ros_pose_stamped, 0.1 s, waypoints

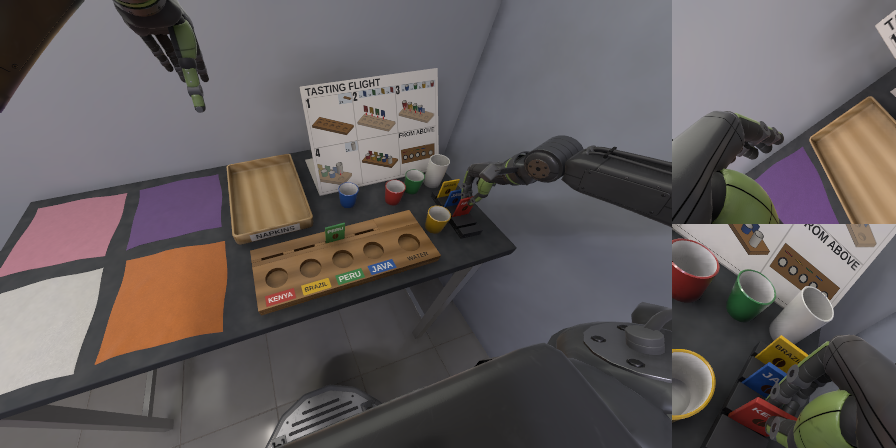R 445 -507 80, 0 0 -100, 100 -8 0, 0, tips 15 38 124, 24 53 126, 6 54 125, -10 41 58, -21 40 53. L 588 51 372, 0 0 -100, -100 0 0, 96, tips 15 12 123, 21 -106 124, 4 -106 125, -13 -107 122, -28 -104 102. Base. Head -18 50. Camera 97 -27 552, 61 -20 -77, -31 -95 0
right_pose: {position: {x: 0.4450, y: -0.5067, z: 0.0800}, orientation: {x: 0.736, y: 0.677, z: -0.003, w: 0.001}}
right_gripper: {position: 0.0000}
right_thumb: {thumb_x: 0.0146, thumb_y: 0.0384, thumb_z: 0.1243}
right_index: {index_x: 0.0239, index_y: 0.0527, index_z: 0.1260}
right_middle: {middle_x: 0.0060, middle_y: 0.0541, middle_z: 0.1247}
right_ring: {ring_x: -0.0098, ring_y: 0.0409, ring_z: 0.0579}
right_little: {little_x: -0.0215, little_y: 0.0403, little_z: 0.0527}
left_pose: {position: {x: 0.5879, y: 0.0510, z: 0.3719}, orientation: {x: -0.707, y: 0.707, z: 0.001, w: 0.000}}
left_gripper: {position: 0.0960}
left_thumb: {thumb_x: 0.0151, thumb_y: 0.0120, thumb_z: 0.1231}
left_index: {index_x: 0.0211, index_y: -0.1056, index_z: 0.1242}
left_middle: {middle_x: 0.0040, middle_y: -0.1062, middle_z: 0.1253}
left_ring: {ring_x: -0.0125, ring_y: -0.1069, ring_z: 0.1215}
left_little: {little_x: -0.0281, little_y: -0.1044, little_z: 0.1022}
base: {forward: 0.0000, left: 0.0000, turn_left: 0.000}
head: {pan: -0.314, tilt: 0.871}

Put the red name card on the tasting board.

right_pose: {position: {x: 0.4452, y: -0.5072, z: 0.0995}, orientation: {x: 0.733, y: 0.680, z: -0.001, w: 0.005}}
right_gripper: {position: 0.0004}
right_thumb: {thumb_x: 0.0169, thumb_y: 0.0553, thumb_z: 0.1182}
right_index: {index_x: 0.0218, index_y: 0.0435, index_z: 0.1228}
right_middle: {middle_x: 0.0055, middle_y: 0.0475, middle_z: 0.1213}
right_ring: {ring_x: -0.0098, ring_y: 0.0419, ring_z: 0.0559}
right_little: {little_x: -0.0215, little_y: 0.0413, little_z: 0.0507}
left_pose: {position: {x: 0.5882, y: 0.0510, z: 0.3716}, orientation: {x: -0.707, y: 0.707, z: 0.000, w: 0.000}}
base: {forward: -0.0002, left: -0.0003, turn_left: -0.001}
head: {pan: -0.318, tilt: 0.872}
